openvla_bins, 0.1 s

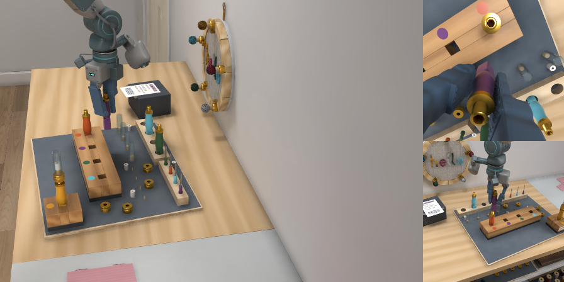R -283 -89 1476, -4 86 51, 44 -45 78, 22. Base. Camera 822, 4 -86 -51

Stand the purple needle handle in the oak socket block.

122 134 120 128 128 128 1 128 128 128
